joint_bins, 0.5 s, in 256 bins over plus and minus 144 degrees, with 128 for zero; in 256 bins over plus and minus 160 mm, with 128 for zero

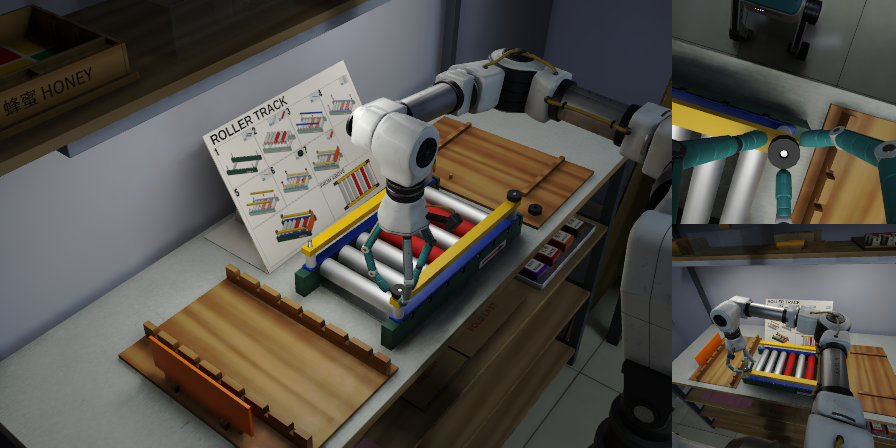R joints 99 7 -84 94 -86 96 -169, 420 137 938, 0 0 -100, 24 97 0, 36, tips 0 -25 200, 21 12 200, -21 12 199. Torso joints 279. Base. Camera -110 939 1815, 51 -61 -61, -77 -64 -1

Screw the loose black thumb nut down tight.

128 128 128 128 128 128 134 33 128 134 127 123 125 127 132 126 127 128 128 128 128
